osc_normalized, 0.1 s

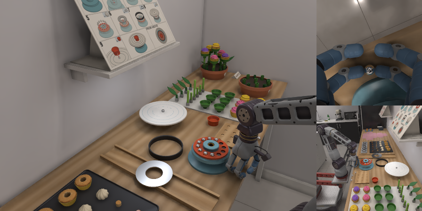R 538 -116 0, 0 1 -100, 39 92 1, 14, tips 19 -15 131, 18 15 131, -18 16 130, -18 -16 130. Camera 412 624 652, 48 -74 -47, -84 -54 -2

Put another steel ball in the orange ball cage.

[0.000, 0.000, 0.000, 0.000, 0.000, 0.000, 0.88, 0.000, 0.000, 0.000, 0.000, -0.006, 0.000, 0.000, -0.010, 0.000, 0.000, 0.009, 0.000]
